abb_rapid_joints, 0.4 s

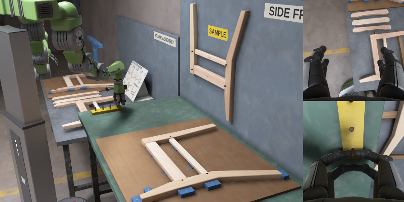R joints -32 34 14 37 148 102 111, 542 96 850, 0 0 -100, 34 94 0, 3, tips 18 -10 130, 18 8 130, -18 5 128, -18 -5 129. L joints 63 22 8 103 133 130 -138, 329 689 1063, 22 43 -88, 89 -46 0, 126, tips 18 74 147, 18 -74 147, -18 -74 147, -18 74 147. Torso joints 805. Base. Camera -618 -1588 1646, 61 71 -36, 75 -66 -3
T_ROB_R: MoveAbsJ [-32.4,34.3,13.6,37.1,148.2,102.3,110.6], vmax, fine, tool0;
T_ROB_R: g_MoveTo 2.5;
T_ROB_R: Set_thumb [18.4,-10.1,130.0];
T_ROB_R: Set_index [18.4,8.5,130.4];
T_ROB_R: Set_middle [-18.4,5.4,128.2];
T_ROB_R: Set_ring [-18.4,-5.1,128.5];
T_ROB_L: MoveAbsJ [63.4,21.9,7.5,102.8,133.2,129.9,-137.6], vmax, fine, tool0;
T_ROB_L: g_MoveTo 126.1;
T_ROB_L: Set_thumb [18.4,74.0,146.6];
T_ROB_L: Set_index [18.4,-74.1,146.5];
T_ROB_L: Set_middle [-18.4,-74.1,146.5];
T_ROB_L: Set_ring [-18.4,74.1,146.5];
Set_torso [804.6];
Set_base [0.0,0.0,0.0];

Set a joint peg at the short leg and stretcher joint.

T_ROB_R: MoveAbsJ [-31.2,23.5,27.0,46.8,140.6,117.5,101.7], vmax, fine, tool0;
T_ROB_R: g_MoveTo 0.0;
T_ROB_R: Set_thumb [18.4,2.7,121.2];
T_ROB_R: Set_index [18.4,-11.0,116.5];
T_ROB_R: Set_middle [-18.4,-10.4,116.9];
T_ROB_R: Set_ring [-18.4,11.4,117.0];
T_ROB_L: MoveAbsJ [63.4,21.9,7.6,102.9,133.2,130.1,-137.7], vmax, fine, tool0;
Set_base [0.0,-0.1,0.0];
